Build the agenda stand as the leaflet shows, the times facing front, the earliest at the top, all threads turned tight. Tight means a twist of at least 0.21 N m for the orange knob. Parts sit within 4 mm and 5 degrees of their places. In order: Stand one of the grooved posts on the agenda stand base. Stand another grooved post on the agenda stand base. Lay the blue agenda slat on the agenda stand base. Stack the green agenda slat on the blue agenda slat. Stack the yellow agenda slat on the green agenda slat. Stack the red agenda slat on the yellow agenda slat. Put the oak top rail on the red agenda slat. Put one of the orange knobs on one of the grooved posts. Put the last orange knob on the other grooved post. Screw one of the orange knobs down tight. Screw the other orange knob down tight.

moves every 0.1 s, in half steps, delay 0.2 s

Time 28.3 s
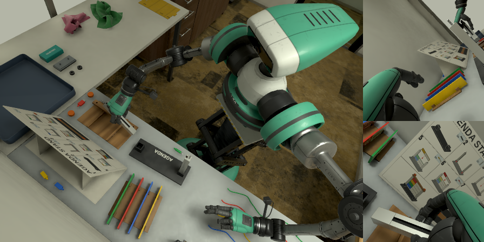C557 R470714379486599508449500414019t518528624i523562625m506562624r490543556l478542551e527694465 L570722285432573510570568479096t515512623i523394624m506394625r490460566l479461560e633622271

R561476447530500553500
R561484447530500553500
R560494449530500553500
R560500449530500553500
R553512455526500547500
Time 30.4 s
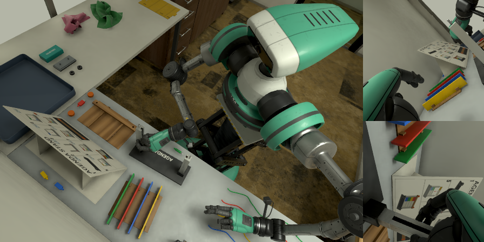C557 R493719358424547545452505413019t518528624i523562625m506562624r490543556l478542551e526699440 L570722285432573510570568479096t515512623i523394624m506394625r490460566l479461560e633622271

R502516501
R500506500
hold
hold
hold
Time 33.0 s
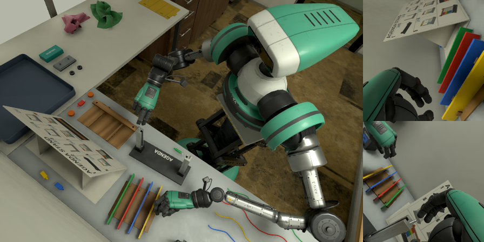C557 R493690368476595480482476405036t515522625i523572626m506572625r490540566l479539559e531698465 L516721287453574451587530461010t516466623i524441624m506439624r490460565l479461558e637671271

R465530553464476455500 L418536531499500461500t499504501i500496501m500497501r500500501l500500501
R465532553464478455500 L453548520499500476500t499509503i501494502m500495502l500500502
R479520535475484470500 L485540505
R497506512490492487500 Ll500500501
hold
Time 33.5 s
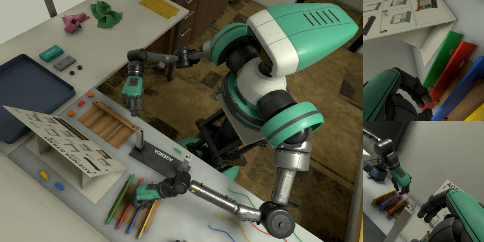C557 R486695379515588455486456411036t515522625i523572626m506572625r490540566l479539559e537702469 L497730293479584450593501462011t515465623i523439625m506439625r490460565l479461559e608685277

hold
R500500500500500500500
L498508499
L500524496
L500538496500498500500
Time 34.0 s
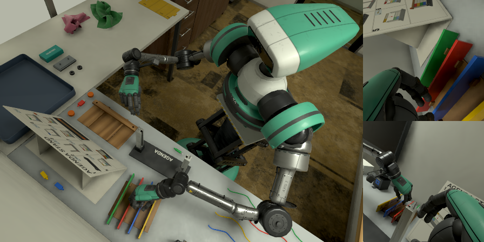C557 R486696381521585451487453413036t515522625i523572626m506572625r490540566l479539559e538702468 L497732293479584450593501462016t515469624i524438625m506438625r490460566l478461559e608686278

L502542496
L500534500
L502518501
hold
hold
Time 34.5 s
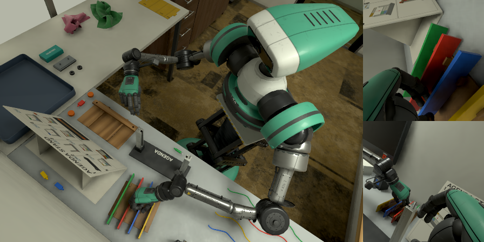C557 R486696381521585451486453413036t515522625i523572626m506572625r490540566l479539559e538702468 L497740293480584450593501463016t515469624i524438625m506438625r490460566l478461559e608689280

hold
Lt500495500i500505500m500505500
hold
Lt500495500i500505500m500505500
Lt500496500i500506500m500505500
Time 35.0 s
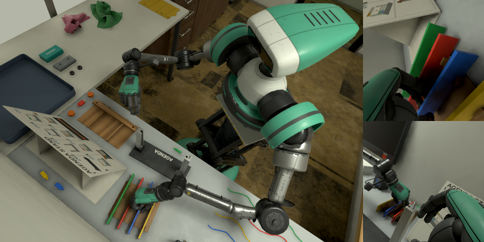C557 R486696381521585451487453413036t515522625i523572626m506572625r490540566l479539559e538702468 L497741293479584450593501463015t515468624i524439625m506439625r490460566l478461559e608689280

Lt500496500i500505500m500505500
Lt500496500i500506500m500505500
Lt500497499i499502499m500501499
Lt501490496i498505497m500503497r500500498l501500498
Lt502483493i498507496m499506496r500500497
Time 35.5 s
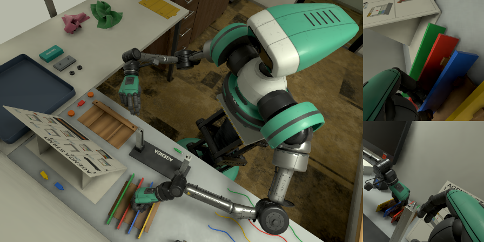C557 R486696381521585451486453413036t515522625i523572626m506572625r490540566l479539559e538702468 L497741293479584450593501463003t515464625i524446626m506446626r490460566l478461559e608689280

Lt502483493m499507496l501500497
L500492500t502484494i498508497m499508496r500500497e499490493
L500474500r500500497l501500498
L498454499i498509497l501500498
L500440500r500500497l500500498
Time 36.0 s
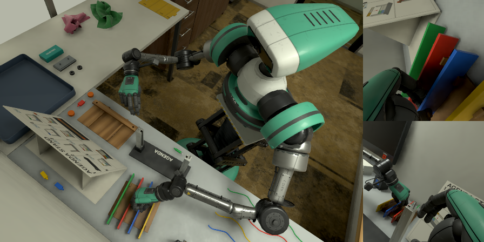C557 R486696381521585451486453413036t515522625i523572626m506572625r490540566l479539559e538702468 L497741293480584450593501463001t515461624i524446625m506445625r490460563l479461557e608689279

L500444500
L500468500r500499497l500500498
hold
L500500500
Lr500499498l500499499
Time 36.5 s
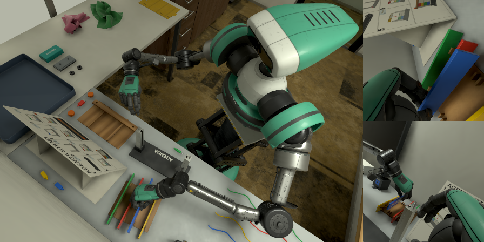C557 R486696381521585451487453413036t515522625i523572626m506572625r490540566l479539559e538702468 L497729293479584450593501463001t515461624i524446626m506446625r490460559l479460554e608684277

L502498501500504500500
L506488511502524501500
L512474524502548501500r499499499l500499499
L516456541503564499500
L517442553503568499500
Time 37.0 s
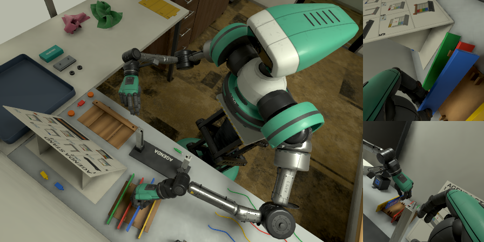C557 R486696381521585451486453413036t515522625i523572626m506572625r490540566l479539559e538702468 L497728294474584453589501454001t515461624i524446626m506446625r490459556l478459552e609683276

L517430563504568500500
L519424570504568500500
L517418574504568500500
L517416574503568499500
L518414577503570499500
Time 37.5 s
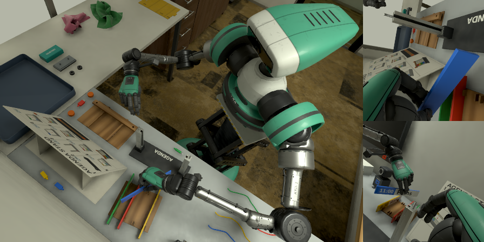C557 R486696381521585451486453413036t515522625i523572626m506572625r490540566l479539559e538702468 L501712310453585476549502413001t515461624i524446626m506446625r490458556l478459551e612672270

L519416579503570499500
L520420582504568500500
L524428583505568498500
L532442586503568497500
L539460589503566499500e437498526
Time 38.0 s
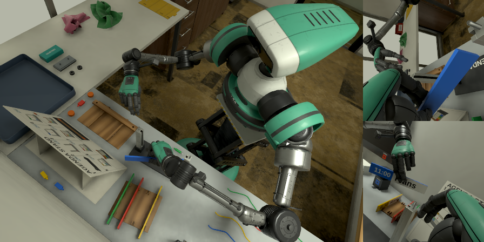C557 R486696381521585451486453413036t515522625i523572626m506572625r490540566l479539559e538702468 L506692330448585507493504400001t515461624i524446626m506446625r490458556l478459551e602670272

L536496571503550499500
L524526547501532498500
L513532521501516498500
L506514507
hold
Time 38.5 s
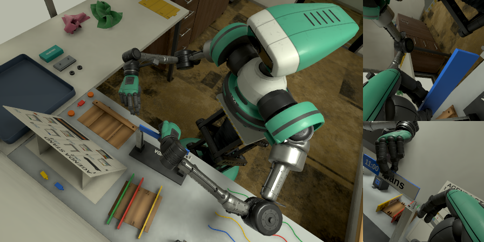C557 R486696381521585451487453413036t515522625i523572626m506572625r490540566l479539559e538702468 L513690348457586529452506413001t515461624i524446626m506446625r490458556l478459551e590671277

hold
hold
L500510500i498509496m500507497r500499500
L499520497
L499526497501498498500
L501530498
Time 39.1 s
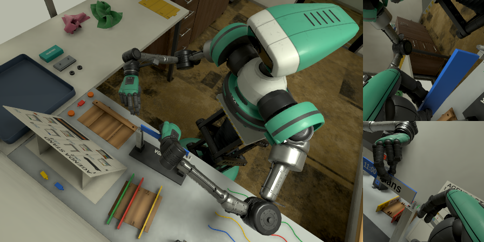C557 R486696381521585451486453413036t515522625i523572626m506572625r490540566l479539559e538702468 L514692348457585530451506413001t515461624i524447625m506445625r490457556l478459551e590672277

L502550501
L502570501
L501582498e516524504
L501584498e516524504
L501586498e512526507
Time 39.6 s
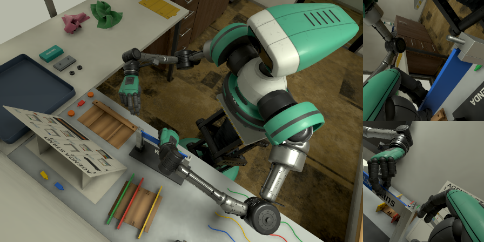C557 R486696381521585451486453413036t515522625i523572626m506572625r490540566l479539559e538702468 L514704348458586530452507413001t515461624i524447625m506445625r490457556l478459551e592677278

L502584501e511528511
L500576500e509524510
L502566501
L500546500
L500524500
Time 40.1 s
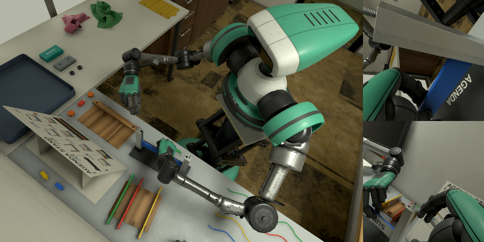C557 R486696381521585451487453413036t515522625i523572626m506572625r490540566l479539559e538702468 L514725348458586530452507413001t515461624i524446625m506445625r490457556l478459551e595683280

hold
hold
L500502500500500500500
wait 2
L500500500t501492497i498505498m500504498
L500498500t499500500i500501500m500501500
L500496500t500501500i500499500m500499500
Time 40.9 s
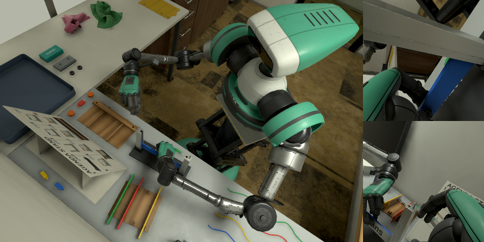C557 R486696381521585451487453413036t515522625i523572626m506572625r490540566l479539559e538702468 L514730348457585530452507413000t515461624i524447625m506446625r490457556l478459551e595685281

L500488500500498500500t500501500i500498500m500498500
L496460498500486500500t500501500i500497500m500497500
L493432495499470502500t500502500i500497500m500497500
L489430489497454501500t500506500i500492500m500493500r500502503l500501501
L485448485497444501500t501505500r501503504l501502505
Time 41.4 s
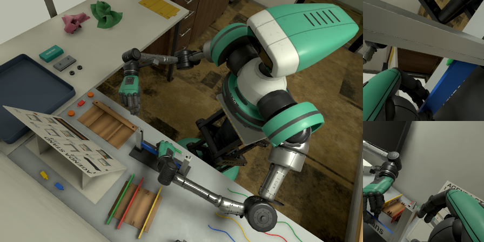C557 R486696381521585451486453413036t515522625i523572626m506572625r490540566l479539559e538702468 L513727347457585529455507411005t514464624i524444625m506443625r490457556l478459551e596684281

L474460474498438499500t501504500r500502506l500501504e524472478
L464466461498438499500l501501503
L453468446497438501500r500500502l500500502
L447472435497438501500r500500502
L440474426497438501500r500500502l500500502
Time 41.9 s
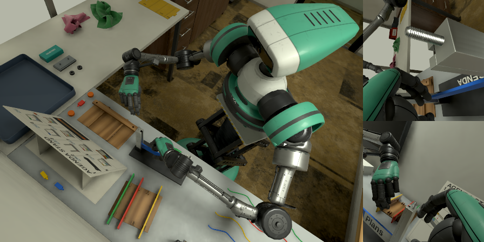C557 R486696381521585451487453413036t515522625i523572626m506572625r490540566l479539559e538702468 L508713341449586504500504400018t515470624i524436625m506436625r490460562l478460555e602678275

L436480420497438501500r500500502
L433492421497438501500r500500502l501500502
L436510424497436501500r500500502
L439532427497436501500
L443552433496438500500l500500501
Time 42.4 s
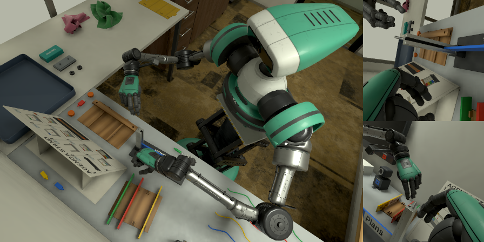C557 R486696381521585451486453413036t515522625i523572626m506572625r490540566l479539559e538702468 L493708321454586475551502414019t515470624i524436625m506436625r490460565l478461558e599675275

L449572440496440500500
L456586449496444500500
L468588463497458501500
L481576479497474501500
L493548491497486501500
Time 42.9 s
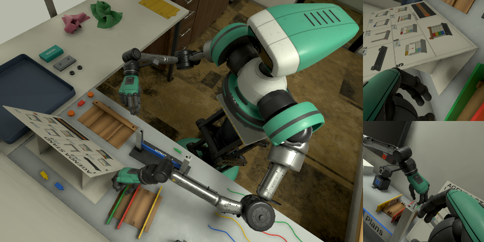C557 R486696381521585451486453413036t515522625i523572626m506572625r490540566l479539559e538702468 L479722304474585454588501452019t515470624i524436625m506436625r490460566l478461559e591683282

hold
L500502500500500500500
hold
hold
hold
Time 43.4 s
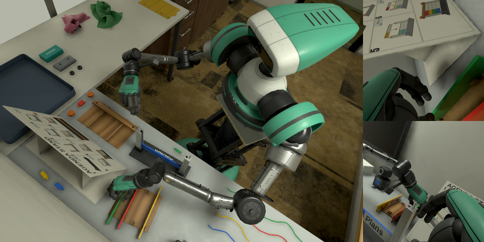C557 R486696381521585451487453413036t515522625i523572626m506572625r490540566l479539559e538702468 L477732301479584450593501463019t515470624i524436625m506436625r490460566l478461560e588687287

L501520498
L501538498
L501548498
L500540500
L500524500
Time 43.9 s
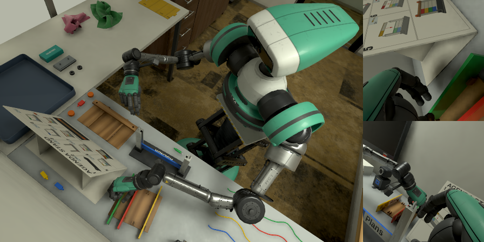C557 R486696381521585451486453413036t515522625i523572626m506572625r490540566l479539559e538702468 L477735301479584450593501463019t515470624i524436625m506436625r490460566l478461560e588688288

hold
hold
L502500501
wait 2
Lt500498500i500503500m500503500
Lt500496500i500505500m500505500
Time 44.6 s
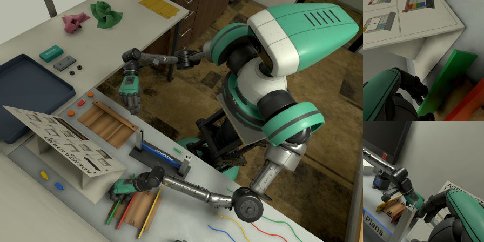C557 R486696381521585451486453413036t515522625i523572626m506572625r490540566l479539559e538702468 L477741301479584450593501463019t515470624i524436625m506436625r490460566l478461560e589690289

Li500505500m500505500
Lt500496500i500506500m500505500
Lt500496500i500506500m500505500
Li499506500m500505500
Lt500496500i499506500m500505500
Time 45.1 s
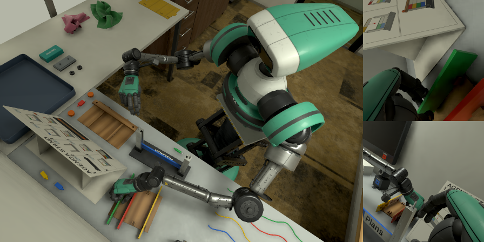C557 R486696381521585451486453413036t515522625i523572626m506572625r490540566l479539559e538702468 L477741301479584450593501463008t515465624i524443626m506443625r490460566l478461560e589690289

Lt500500499i499502499m500501499
Lt500493498i499504498m500503498r500500499l501500499
Lt501486495i498507496m500505496r500500497l501500497
L500496500t502482493i499506496m499507496
L500482500t502483494m499506497r500500497l501500497e497488492
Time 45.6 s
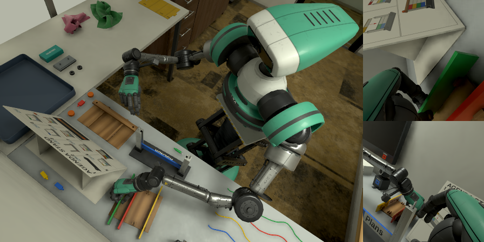C557 R486696381521585451486453413036t515522625i523572626m506572625r490540566l479539559e538702468 L477741301479584450593501463002t515464624i523448626m506447625r490460565l479461559e588690289

L500462500t502483494i498509496m499508497r500500497l501500498
L500444500l500500498
L499440502r500500497l500500498
L500456500
Lr500499497l500499498
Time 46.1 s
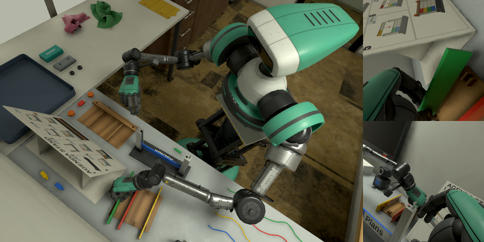C557 R486696381521585451487453413036t515522625i523572626m506572625r490540566l479539559e538702468 L477733301479584450593501463001t515462624i524447625m506446625r490460561l479461555e588687287

hold
hold
L511488511500526500500r500499498l500499498
L523474522499552502500
L536454532500566504500
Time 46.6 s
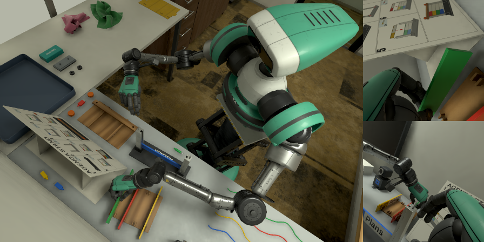C557 R486696381521585451486453413036t515522625i523572626m506572625r490540566l479539559e538702468 L477729301479584451592501462001t515462624i524447626m506447625r490459558l479459553e588686286

L543438542501566503500m500509496r499498499
L547422549501566503500
L551414555501568503500
L553412561501568503500
L555412561501568503500
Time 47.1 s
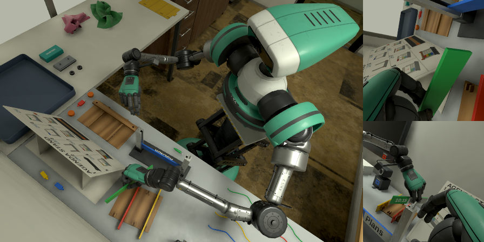C557 R486696381521585451486453413036t515522625i523572626m506572625r490540566l479539559e538702468 L486715312454583469559503419000t515462624i524447625m507447625r490457556l478459551e597677276

L556418564501568503500
L557426567501568503500
L560436570502568501500
L561446573502568501500
L560454574501568503500e471496508
